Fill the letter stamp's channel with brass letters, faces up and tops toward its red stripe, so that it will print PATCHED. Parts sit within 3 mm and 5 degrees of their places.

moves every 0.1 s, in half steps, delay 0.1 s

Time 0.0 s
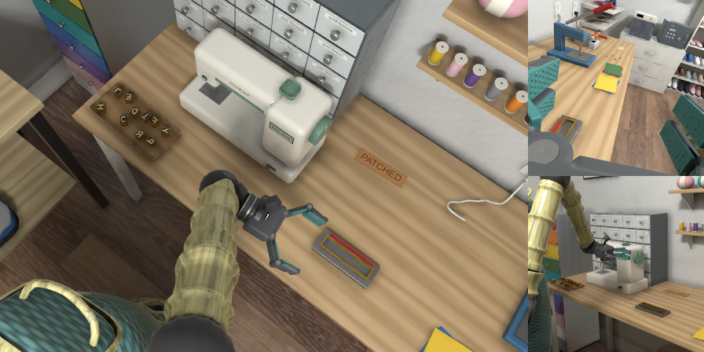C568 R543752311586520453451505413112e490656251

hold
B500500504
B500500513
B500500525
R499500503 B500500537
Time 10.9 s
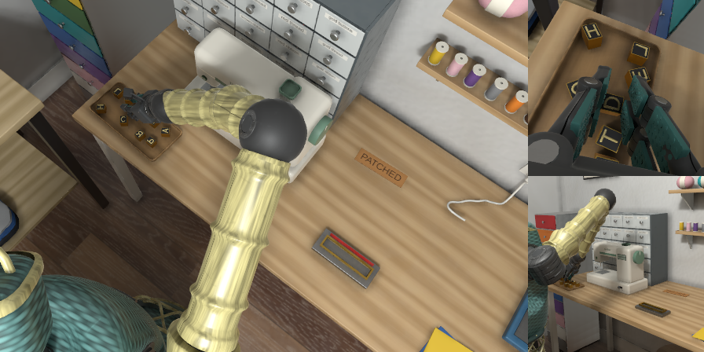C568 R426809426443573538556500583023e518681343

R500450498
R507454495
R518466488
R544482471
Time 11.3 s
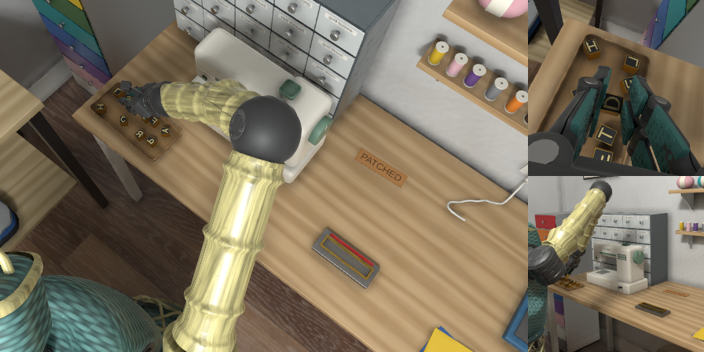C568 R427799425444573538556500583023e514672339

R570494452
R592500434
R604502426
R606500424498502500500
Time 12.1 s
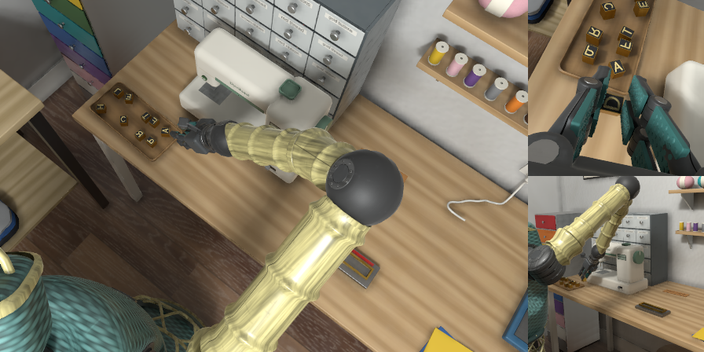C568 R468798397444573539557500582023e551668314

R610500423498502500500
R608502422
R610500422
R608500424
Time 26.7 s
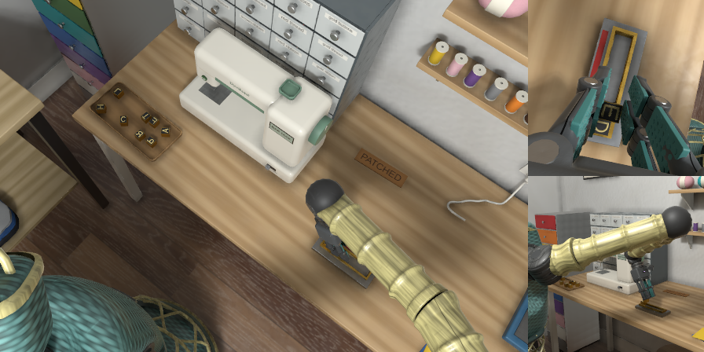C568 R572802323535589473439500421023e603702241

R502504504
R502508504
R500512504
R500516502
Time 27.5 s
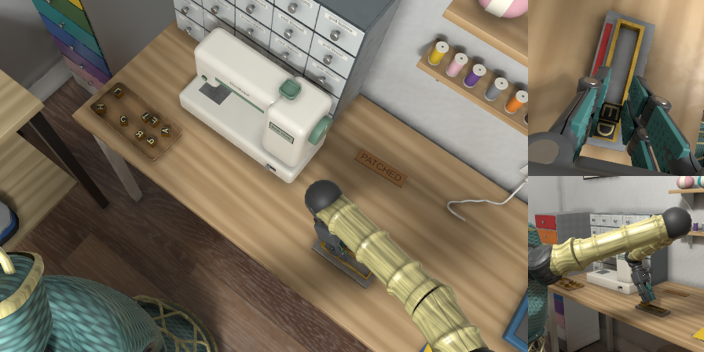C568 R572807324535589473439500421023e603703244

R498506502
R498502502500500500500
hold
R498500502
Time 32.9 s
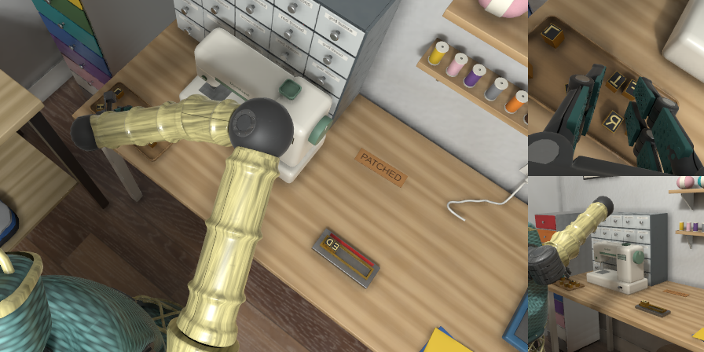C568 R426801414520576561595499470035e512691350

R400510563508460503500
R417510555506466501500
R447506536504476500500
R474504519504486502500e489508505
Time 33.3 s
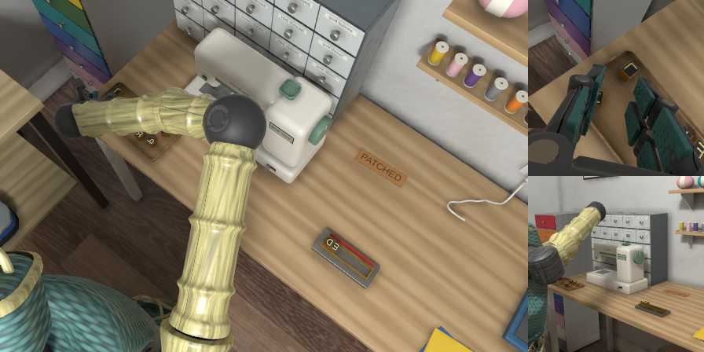C568 R403803427501574567600499499035e501698355

R493500509
hold
R502500500500500500500
hold
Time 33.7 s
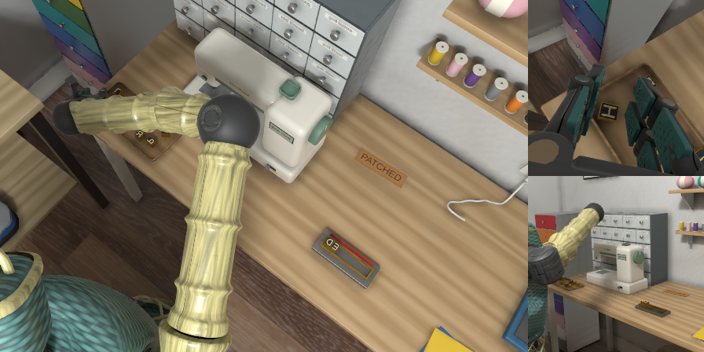C568 R400804429496573568600500505035e499699356

hold
R500508500
R500518500500498500500
R500526500
R500526500
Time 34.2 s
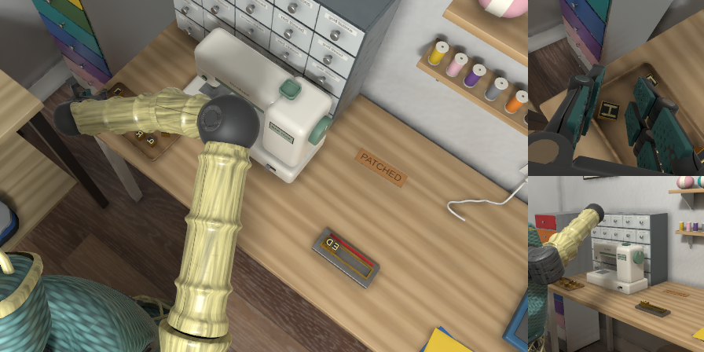C568 R400806429496573568600500506035e499700356

R500522500
R500514500
R500506498
hold
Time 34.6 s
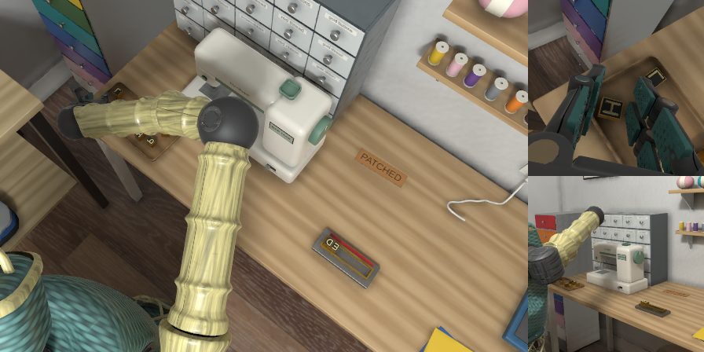C568 R400811430496573568600500506035e499703357

hold
R500500500500500500480
hold
hold
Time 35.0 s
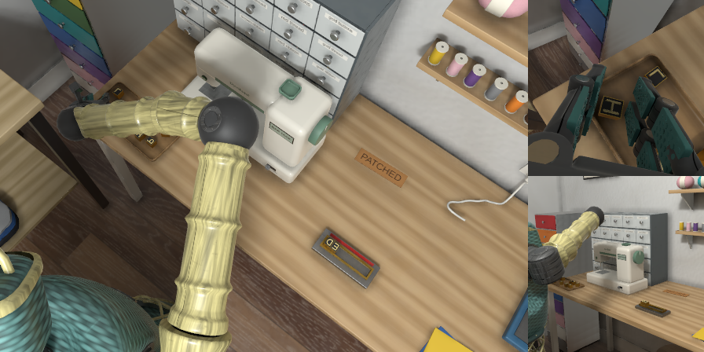C568 R400811429496573568600500506030e499704357

hold
hold
hold
R500486500
R500472500
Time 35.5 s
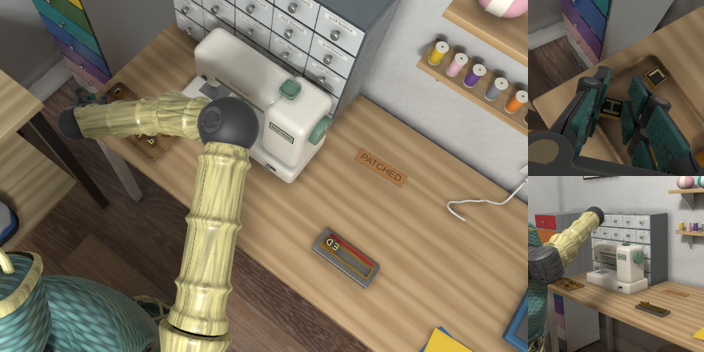C568 R400811429496573568600500506023e499704357

R498458500
R500450498
R507456495
R520468488500498500500
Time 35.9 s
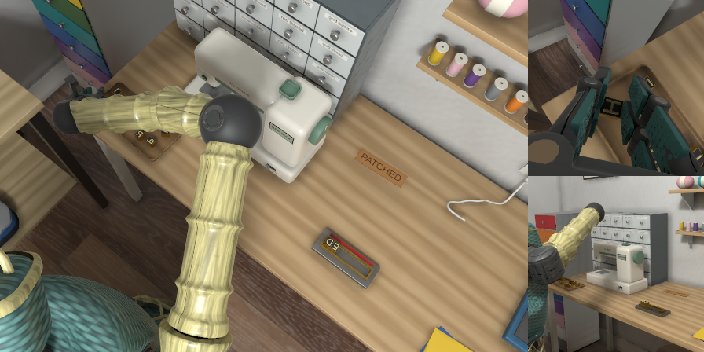C568 R400801429496573568600500506023e500698355

R545482473500494500500
R572494456500490500500
R596498441500486500500e604474458
R609500430500484500500e615474447
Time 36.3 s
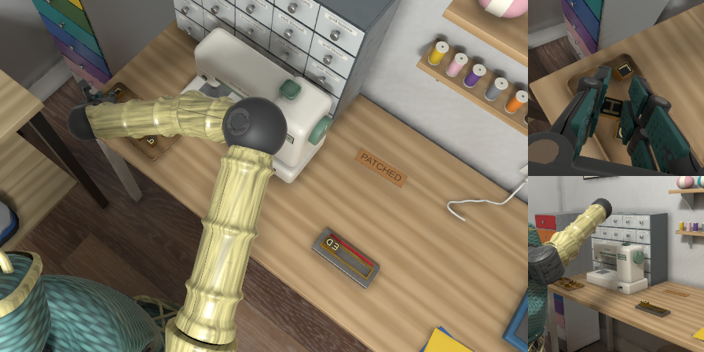C568 R412798422492573568599500511023e511693351

R613500427498484500500
R613500429498484500500
R615502429498484500500
R615502427498484500500
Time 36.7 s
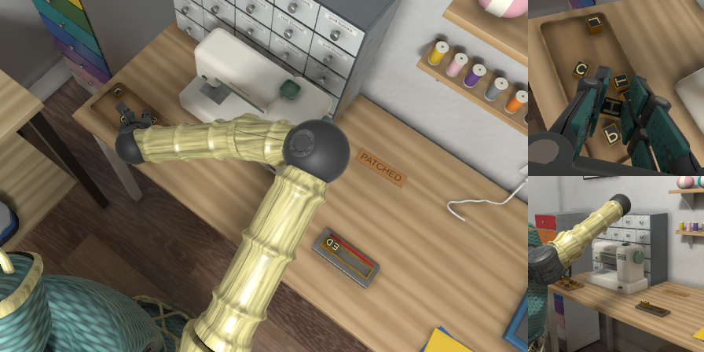C568 R437798407484573567597500524023e538689338

R613502427498484500500
R613500429498484500500e605486394
R613500429500482500500e599484383
R615500427500482498500e594484374
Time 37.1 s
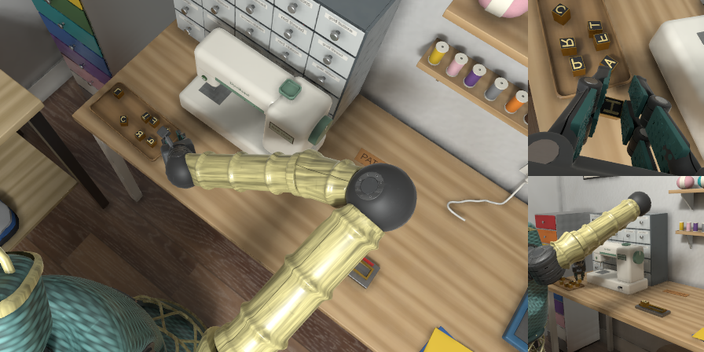C568 R462798391476573564594500535023e564687317

R615500427498484498500e582482369
R615502427498484500500e566476365
R613502427498484500500e553468363
R615500427498484500500e532458367
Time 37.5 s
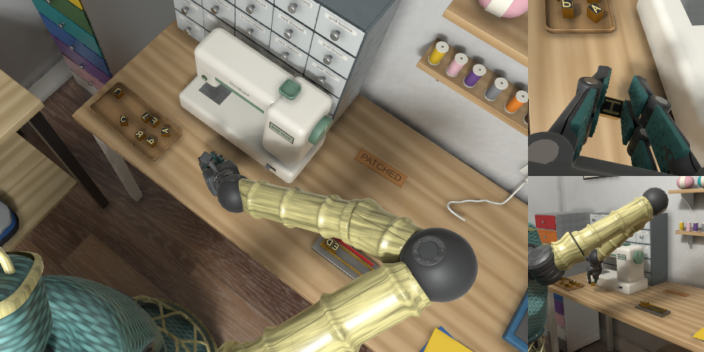C568 R487798375468573561588500547023e583684288

R615500429498484500500e513446377
R613500429498484498500
R613500429498484498500
R615500429498484498500
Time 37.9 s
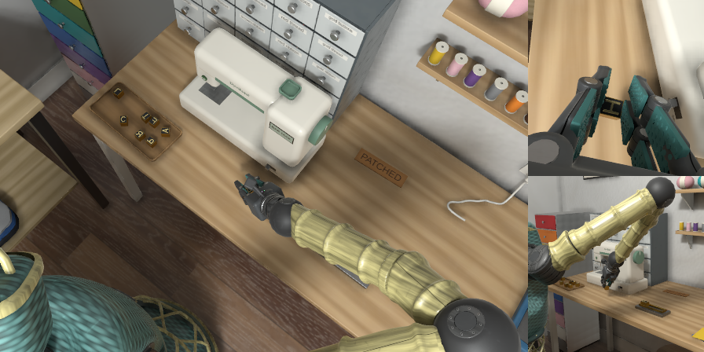C568 R512798360460572557582500558023e589676260

R617500429496484498500
R617500429496484498500
R617500429498484498500
R617504429498484498500
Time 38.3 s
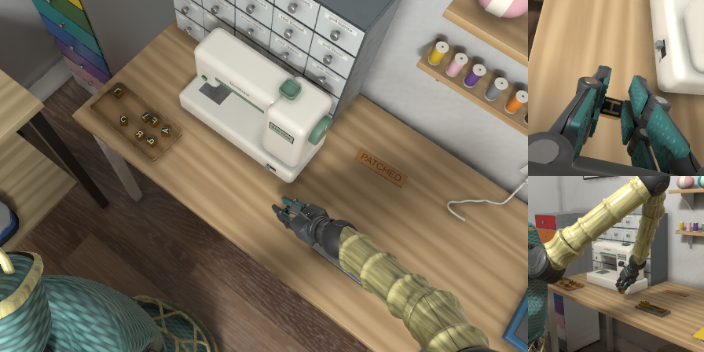C568 R538798344454572551574500567023e584664242

R615506429498484498500
R613508431498482498500
R602508436498484498500e499500476
R587508446498488500500e502506480
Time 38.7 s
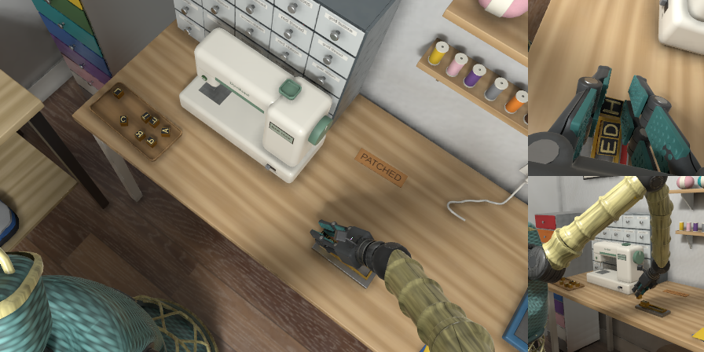C568 R562799329448573545565499576023e582661232

R559506465498492500500e503506490
R532504482
R513502493498498498500
hold
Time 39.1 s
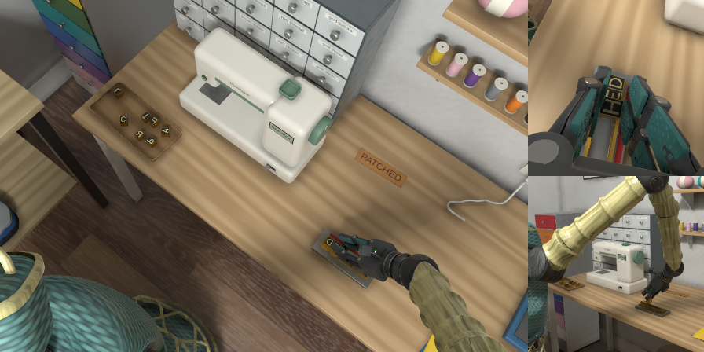C568 R573801322446573542561500579023e583662229

hold
R500502502
R500506502
R500512500
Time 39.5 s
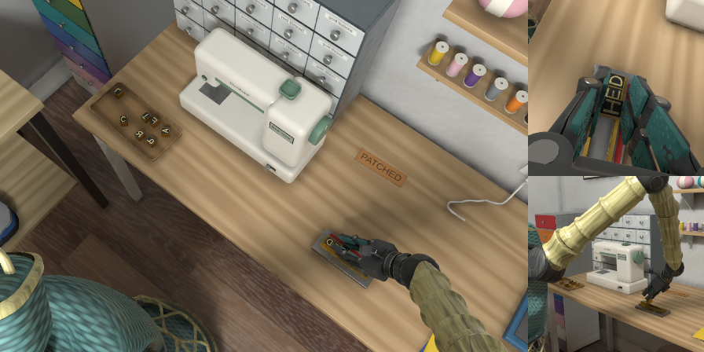C568 R573801322446573542561500579023e583662230

R500516500
R500518500
R498516502
R496512503
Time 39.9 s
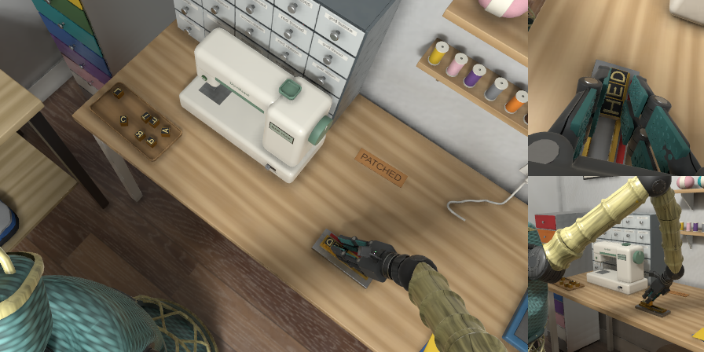C568 R573805322446573542561500579023e585665231

R496506503
R498504502
R498504500
hold
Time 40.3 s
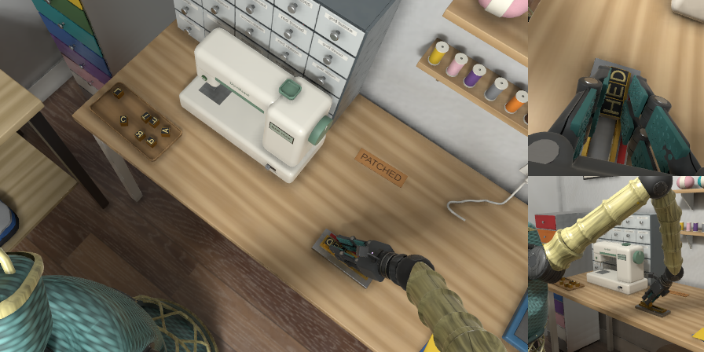C568 R573807323446573542561500579023e586666232

hold
hold
R500498500500500500511
hold
hold
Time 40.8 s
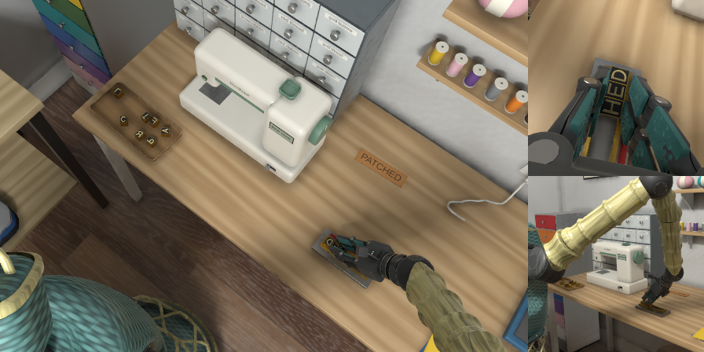C568 R573807323446573542561500579030e586667232

R498500500
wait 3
R500492500
R498482500
R496472503
